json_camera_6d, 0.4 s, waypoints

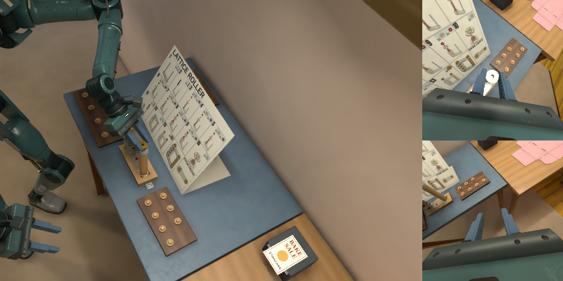R -379 240 899, 60 39 70, 13 82 -56, 39. L -208 8 1124, 46 75 48, -49 67 -56, 26. Base. Camera 1131, 13 -58 -81
{"right": {"position": [-0.379, 0.240, 0.899], "rotation": [0.789, -0.430, -0.439, 0.132, 0.816, -0.562], "gripper": 0.039}, "left": {"position": [-0.208, 0.008, 1.124], "rotation": [0.737, -0.020, -0.675, -0.495, 0.665, -0.559], "gripper": 0.026}, "base": [0.000, 0.000, 0.000]}

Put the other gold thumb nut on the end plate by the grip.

{"right": {"position": [-0.379, 0.240, 0.899], "rotation": [0.788, -0.430, -0.440, 0.132, 0.816, -0.562], "gripper": 0.039}, "left": {"position": [-0.210, 0.013, 1.132], "rotation": [0.737, -0.021, -0.676, -0.495, 0.665, -0.560], "gripper": 0.000}, "base": [0.000, 0.000, 0.000]}
